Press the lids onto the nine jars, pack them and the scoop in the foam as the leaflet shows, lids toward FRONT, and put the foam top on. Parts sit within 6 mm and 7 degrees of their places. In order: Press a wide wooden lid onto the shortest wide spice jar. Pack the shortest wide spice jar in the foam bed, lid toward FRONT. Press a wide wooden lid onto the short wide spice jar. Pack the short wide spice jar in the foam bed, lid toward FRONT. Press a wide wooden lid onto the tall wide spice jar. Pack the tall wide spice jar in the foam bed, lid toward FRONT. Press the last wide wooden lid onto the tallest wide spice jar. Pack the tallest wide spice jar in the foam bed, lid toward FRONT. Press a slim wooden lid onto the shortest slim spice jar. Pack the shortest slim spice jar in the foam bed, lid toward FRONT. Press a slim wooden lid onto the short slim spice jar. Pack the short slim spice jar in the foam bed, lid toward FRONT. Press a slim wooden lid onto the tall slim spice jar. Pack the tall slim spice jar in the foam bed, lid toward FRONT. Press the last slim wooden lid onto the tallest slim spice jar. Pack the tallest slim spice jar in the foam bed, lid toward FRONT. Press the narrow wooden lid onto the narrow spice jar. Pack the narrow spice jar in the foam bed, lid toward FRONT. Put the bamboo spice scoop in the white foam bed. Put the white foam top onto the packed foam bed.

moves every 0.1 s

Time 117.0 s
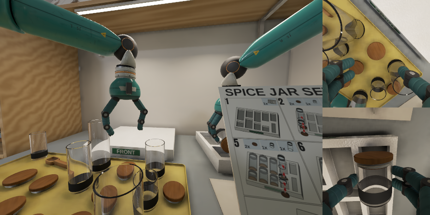C504 R557530347501599513400500506051t500463645i512531646m488531646e604439292 L471520332498600499584502553072t500545646i512456646m488456647e413453289

R500512496e503507501 L500555500
R500511495e500502501 L501553500
R500512498497500500500e495505506 L500545499
R500511502493500500500 L500533500
R501512504491500501500 L500524501
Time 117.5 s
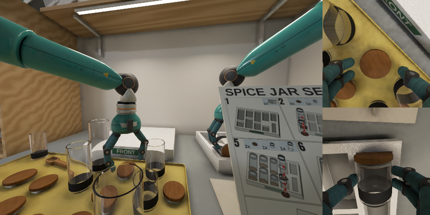C504 R557538347501600507400500507051t500463645i512531646m488531646e603443295 L471547332498600499584502553072t500545646i512456646m488456647e414466291

R500513505492500501500 L500518500
R500508503 L500509500
R500502501499500500500
hold
hold
Rt500531490i500473492m500474492 Lt500496500i500504500m500504500
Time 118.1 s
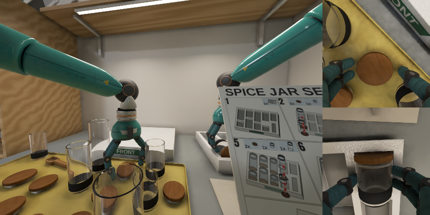C504 R557541348500600501400500507051t500463645i512531646m488531646e600446298 L471551332498600499585502553072t500545646i512456646m488456647e415469292

Rt500511498i500490498m500491498 Lt500489500i500512500m500512500
R500500500t500499500i500501500m500501500 Lt500488500i500512500m500512500
Rt500498500i500502500m500502500 Lt500488500i500512500m500512500
Rt500498500i500503500m500503500 Lt500493498i500505499m500505499
Rt500498500i500503500m500503500 Lt500477493i500516496m500516496
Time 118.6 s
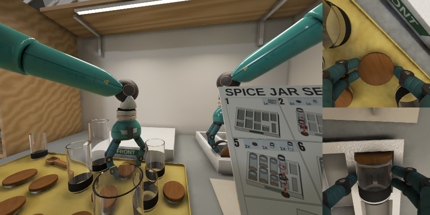C504 R557541348500600501400500507057t500459645i512533646m488533646e600446298 L471551332498600499585502553054t500536646i512465647m488465647e415469292

Ri500503500m500503500 Lt500463486i500527492m500527492
Rt500501500i500503500m500503500 Lt500460483i500531490m500531490
R500498500 L500498500t500460483i500533490m500533490
R500488500m500502500 L500486500m500533489
R500475500499500501500i500502500m500503500 L501471500i500533489m500534489
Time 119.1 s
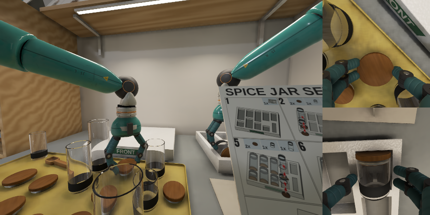C504 R557537348500600501400500507059t500460645i512536646m488536646e601445297 L471546332498600499584502553051t500534645i512466646m488466646e414468291

R497464500497502503500i500502500 L505455498
R493458499494506505500 L510444496
R488459498487512511500 L517442494
R482464496481517517500 L525448492
R480470496478520520500 L540468488
